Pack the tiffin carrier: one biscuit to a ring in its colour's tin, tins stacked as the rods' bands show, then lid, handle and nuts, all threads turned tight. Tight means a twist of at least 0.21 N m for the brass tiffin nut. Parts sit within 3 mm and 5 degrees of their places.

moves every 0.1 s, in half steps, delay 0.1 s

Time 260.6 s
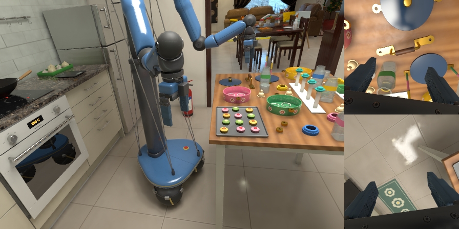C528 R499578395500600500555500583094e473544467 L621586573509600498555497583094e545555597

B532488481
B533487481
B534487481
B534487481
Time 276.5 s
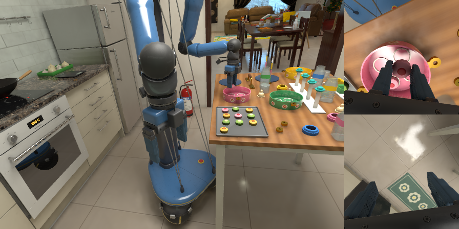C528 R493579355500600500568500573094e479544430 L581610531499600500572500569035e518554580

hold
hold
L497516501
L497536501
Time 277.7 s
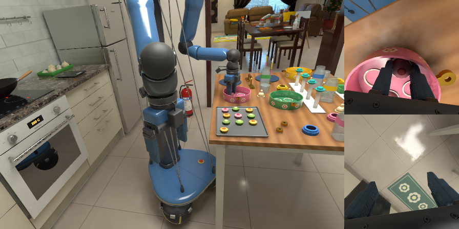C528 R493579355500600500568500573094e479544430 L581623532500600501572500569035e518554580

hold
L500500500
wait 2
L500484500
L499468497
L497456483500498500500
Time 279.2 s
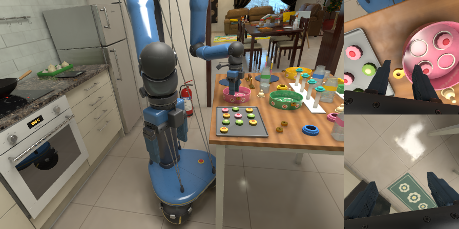C528 R493579355500600500568500573094e479544430 L577609503501600501564499577043e537559571

L487500404499488502500
L489504405498490499500
L489506405498490499500
L490512416499490502500
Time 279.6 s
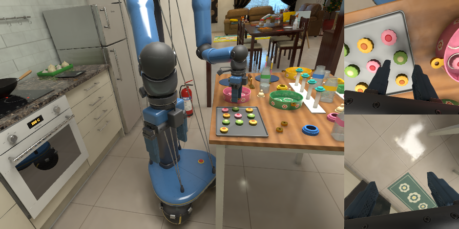C528 R493579355500600500568500573094e479544430 L574610481500600501557499582043e546560555

L492518430499492502500
L494524455
L496524480
L500514496498500499500
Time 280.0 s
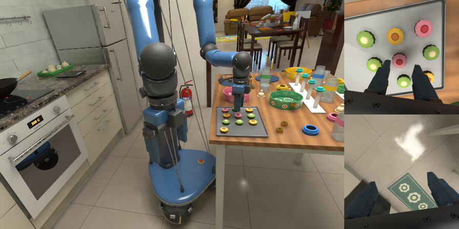C528 R493579355500600500568500573094e479544430 L572614466500600501553499585043e549558542

L500504500
hold
hold
L502508501
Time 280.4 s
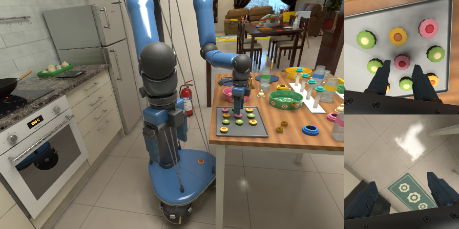C528 R493578355500600500568500573094e479544430 L572616465500600500552500585043e549558541

L501518503
L501526503
L501528503
L500522500
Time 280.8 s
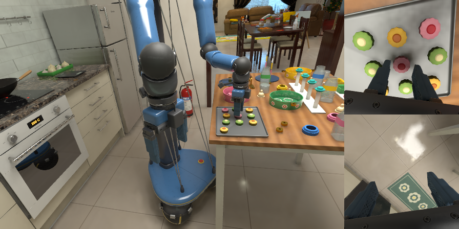C528 R493579355500600500568500573094e479544430 L572619465500600500553500585043e549558541

L500516500
hold
hold
L500500500500498500491
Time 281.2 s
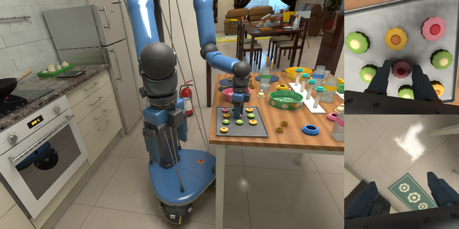C528 R493579355500600500568500573094e479544430 L572623465500600500553500585043e549558541

hold
hold
hold
hold
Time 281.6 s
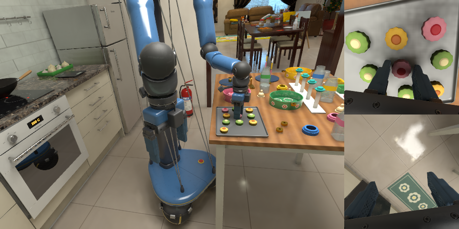C528 R493579355500600500568500573094e479544430 L572623465500600500552500586043e549558541

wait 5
L499498502
hold
hold
hold
L499484502
L502468505500498500500
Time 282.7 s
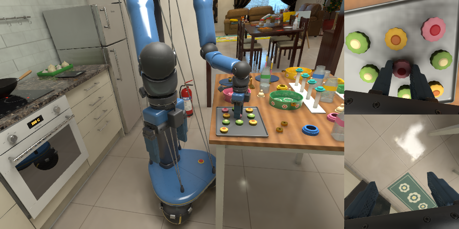C528 R493579355500600500568500573094e479544430 L572623465500600500552500586035e549558541

L506456520500492500500
L513452539500484500500
L520462558500476500500
L524474568500470500500
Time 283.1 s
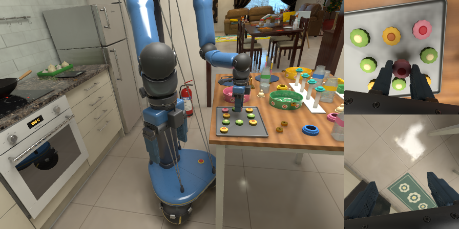C528 R493579355500600500568500573094e479544430 L573614470500600500546500589035e548559546

L526484573500466500500
L526492573500466500500
L526496573500468500500
L526498573503468499500
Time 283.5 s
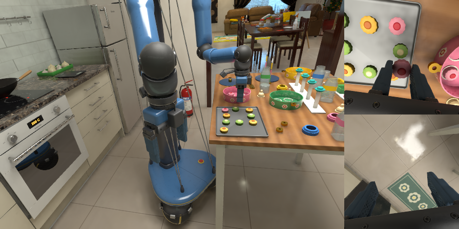C528 R493578355500600500568500573094e479544430 L579610486500600499523501597035e545560557

L526500573503468499500
L524500573500468500500
L524500573500468500500
L526500573503468499500
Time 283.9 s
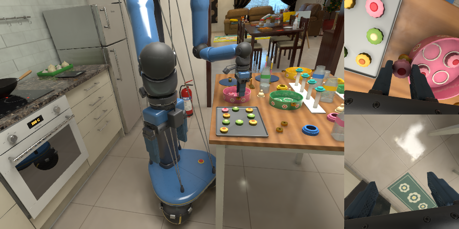C528 R493579355500600500568500573094e479544430 L585610502500600500498500600035e539560567

L526500573503468499500
L526500572500468500500
L524500568500470500500
L522500563501472498500
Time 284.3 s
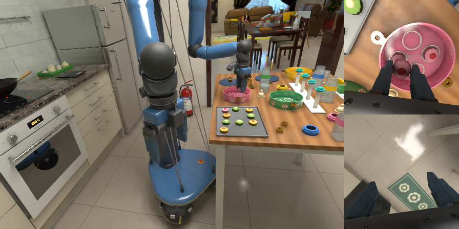C528 R493579355500600500568500573094e479544430 L591610518499600500473500596035e532559571

L518500548503480499500
L512498532503486499500
L504500515
hold
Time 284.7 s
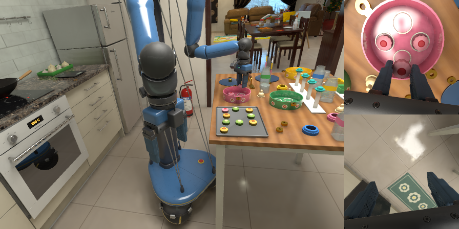C528 R493578355500600500568500573094e479544430 L595610529500600500458500591035e527558571

L500500500
hold
L500502500
L501516498
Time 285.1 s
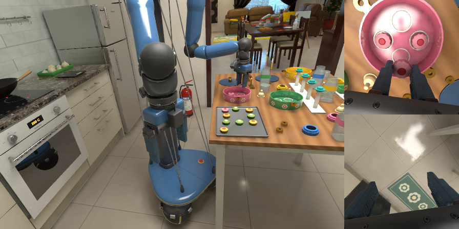C528 R493579355500600500568500573094e479544430 L595610530500600501457499590035e527558571

L501534498
L501546498
L498548499
L500538500
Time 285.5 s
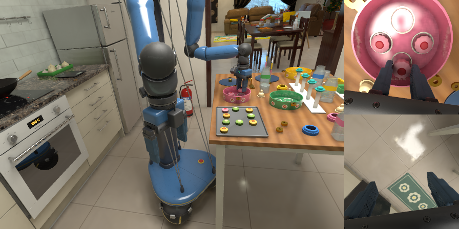C528 R493579355500600500568500573094e479544430 L595618529500600501457499590035e527558571

L500526500498500499508
L500512500
hold
hold
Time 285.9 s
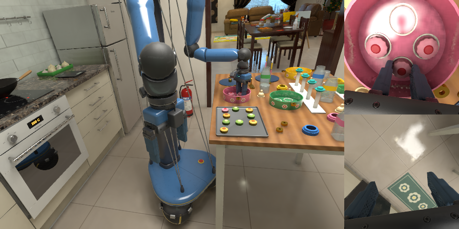C528 R493579355500600500568500573094e479544430 L595623529500600500457500590035e527558571

hold
hold
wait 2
L500484500
L497468497
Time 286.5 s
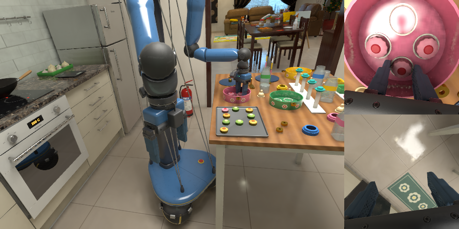C528 R493579355500600500568500573094e479544430 L595623529500600500457500590043e527558571

L489456486
L478450470502498501500
L462456449
L449470433500498500500
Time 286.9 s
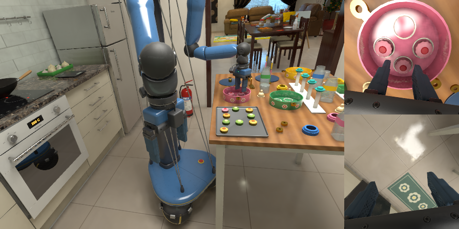C528 R493579355500600500568500573094e479544430 L592614526500600500457500590043e528558572

L443482423499498502500
L440490420499496502500
L440496420
L440502420
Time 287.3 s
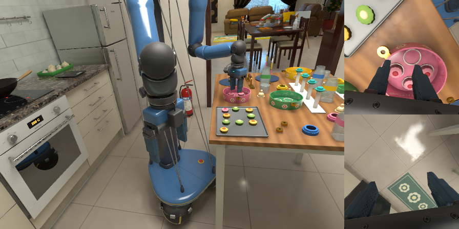C528 R493578355500600500568500573094e479544430 L580609510500600501455499589043e534559574

L441504418499498502500
L442508420499496502500
L447514429
L455518440497498501500
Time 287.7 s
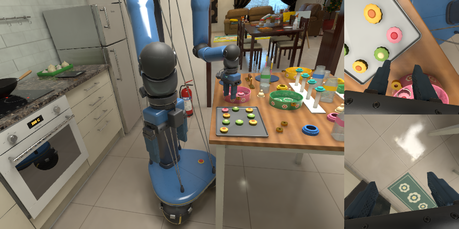C528 R493578355500600500568500573094e479544430 L567610492500600501453499588043e541560567

L472524461
L487526481
L496516494
L500506500
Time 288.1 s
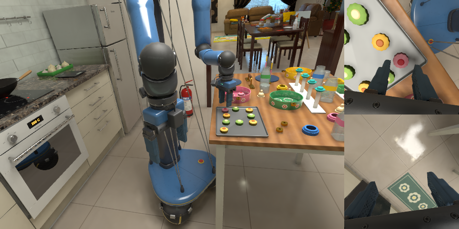C528 R493579355500600500568500573094e479544430 L560615483500600500453500588043e543560561

L500502500500500500500
L500500500
L500500500
L502508501
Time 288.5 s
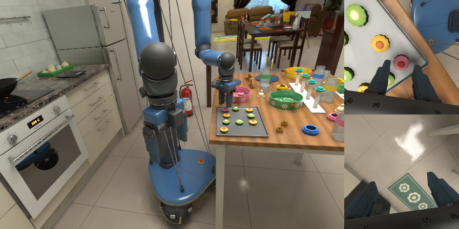C528 R493578355500600500568500573094e479544430 L560616483500600500453500588043e543560560

L502518501
L501524503500498500500
L499526502
L500522500
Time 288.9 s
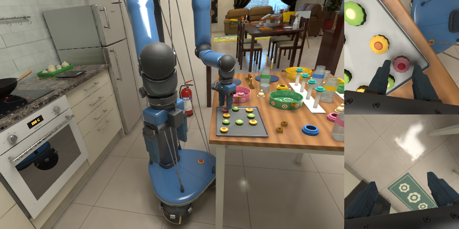C528 R493579355500600500568500573094e479544430 L560619483500600500452500588043e543560561

L501516498
L500508500
hold
hold
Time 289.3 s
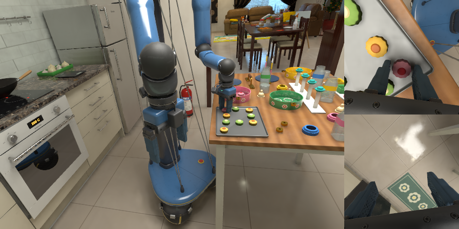C528 R493579355500600500568500573094e479544430 L560623483500600500452500588043e543560560

L500500500500500500491
hold
hold
hold
hold
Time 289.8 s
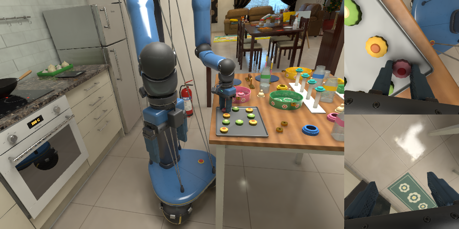C528 R493579355500600500568500573094e479544430 L560623483500600500452500588035e543560560

hold
L499484502
L502468505
L510456518500502500500
L518448533
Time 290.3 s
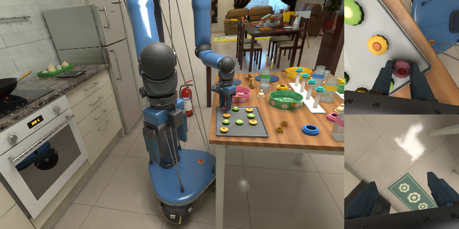C528 R493579355500600500568500573094e479544430 L560620483500600500452500588035e543560561

L528456555500502500500
L536472576500504500500
L541486587
L543496588500504500500
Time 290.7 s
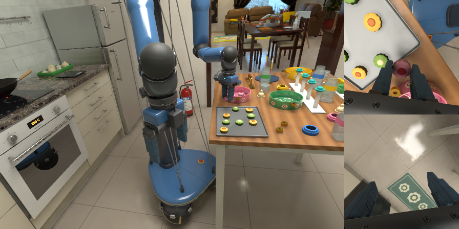C528 R493579355500600500568500573094e479544430 L566610494500600500454500589035e540560570

L542500581
L536500574503502499500
L527500556503502499500
L519502535
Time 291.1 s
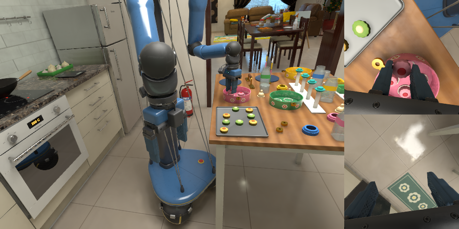C528 R493578355500600500568500573094e479544430 L575610513499600500456500590035e531558579

L511502518501502498500
hold
hold
hold
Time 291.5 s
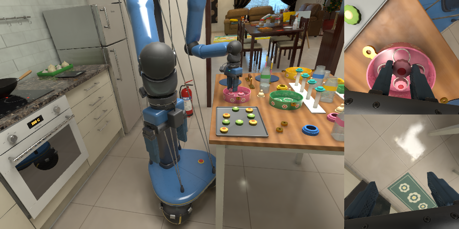C528 R493579355500600500568500573094e479544430 L578610518500600500457500590035e528557580

L500516500
L500536500
L499548502
L499550502
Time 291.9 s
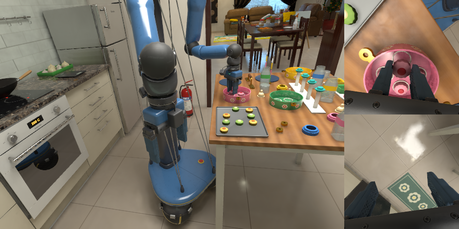C528 R493579355500600500568500573094e479544430 L578615517500600500457500590035e528557580

L500538500
L500524500500500500508
L500512500
hold
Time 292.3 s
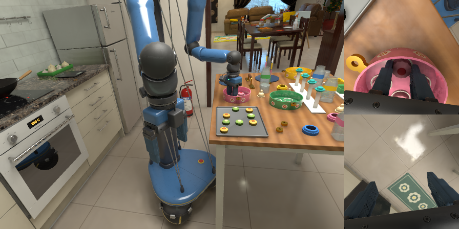C528 R493579355500600500568500573094e479544430 L578623518500600500457499590035e528557580

hold
hold
hold
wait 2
L500482500
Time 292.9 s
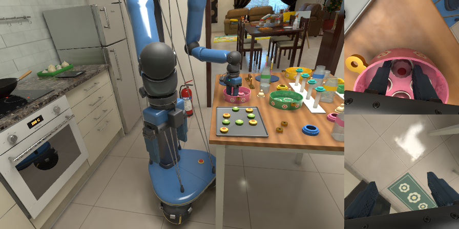C528 R493579355500600500568500573094e479544430 L578623518500600500457500590043e528557579

L503462499
L512450488500506500500
L524446471500514500500
L540456452500524500500
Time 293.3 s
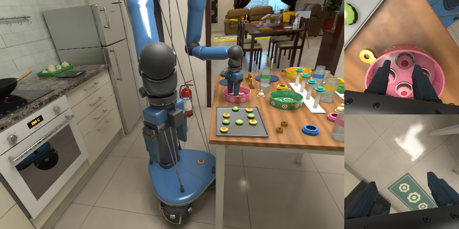C528 R493578355500600500568500573094e479544430 L580614516500600500460500592043e529557579

L553472438500530500500
L556488431502534501500
L551496427500536500500
L539498425500536500500
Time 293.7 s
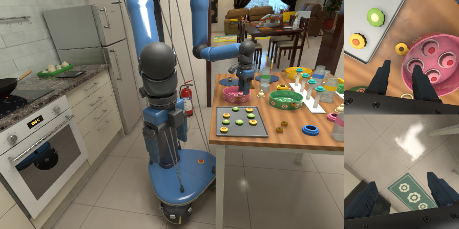C528 R493579355500600500568500573094e479544430 L591609502500600501483499599043e540560565

L524498425500534500500
L507498422498534499500
L491500419498534499500
L479502417500534500500
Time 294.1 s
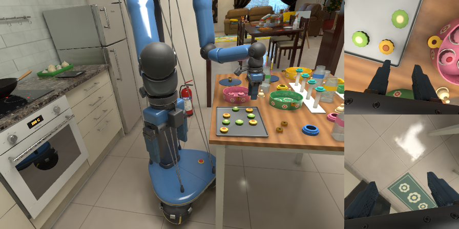C528 R493578355500600500568500573094e479544430 L595609484500600500510500600043e550559551

L470502418500534500500
L468508421499532502500
L471518434497528501500
L481526456498518499500
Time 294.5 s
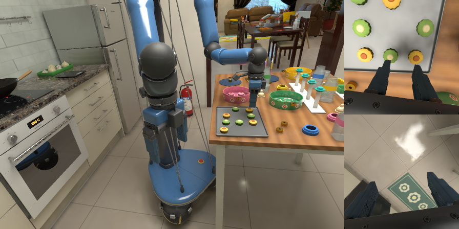C528 R493579355500600500568500573094e479544430 L588611466500600501535499594043e554557539

L491528481500508500500
L498518495
hold
hold
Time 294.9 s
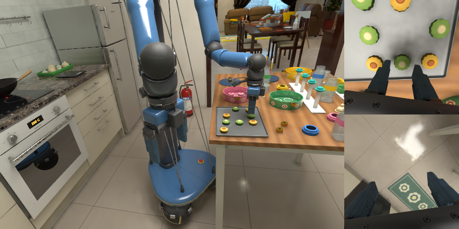C528 R493579355500600500568500573094e479544430 L586616462500600501541499591043e555556535

hold
L500508500498500499500
L502518501
L501524503
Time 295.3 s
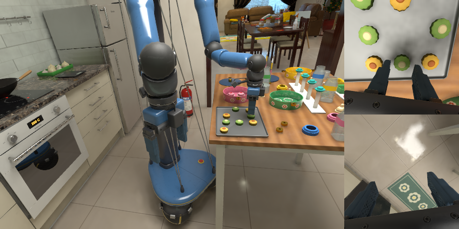C528 R493579355500600500568500573094e479544430 L587617462500600500540500591043e555556535

L501526503
L500524500
L500516500
L500508500
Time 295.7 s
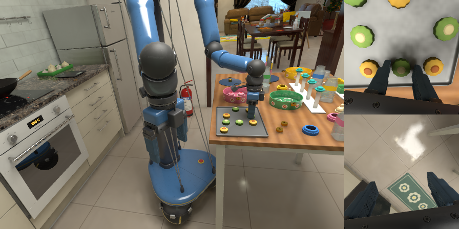C528 R493579355500600500568500573094e479544430 L587623462500600500540500591043e555556535

hold
hold
L500498500499500502491
hold
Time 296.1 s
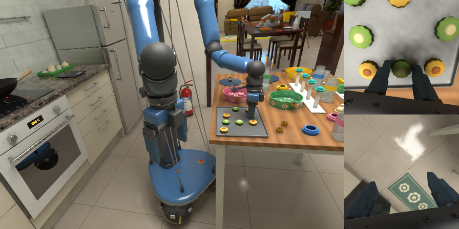C528 R493579355500600500568500573094e479544430 L587623462500600500540500591043e555556535

hold
hold
hold
hold
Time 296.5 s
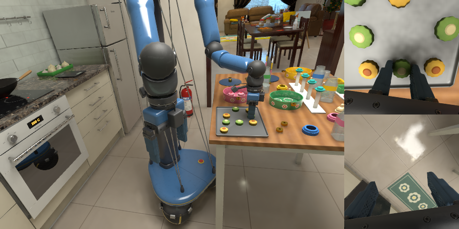C528 R493579355500600500568500573094e479544430 L587623462499600500540501591035e555556535

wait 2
L500484500
L506468501
L522456506500502500500
L542452508500504500500
